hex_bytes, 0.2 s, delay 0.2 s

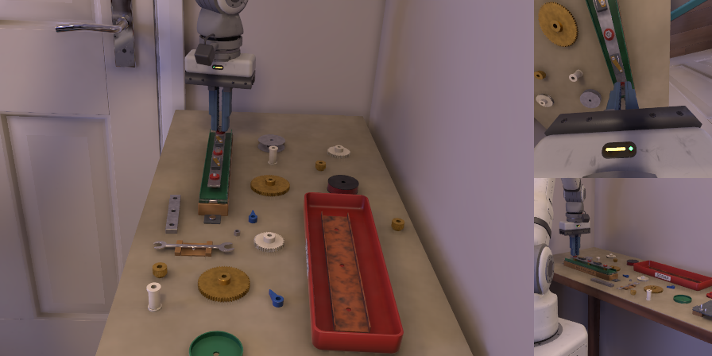R -63 384 929, 0 100 0, -99 0 12, 7. Base. Camera 444, 2 47 89, 100 -5 0

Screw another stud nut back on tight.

80080080080080489AFFD800800800
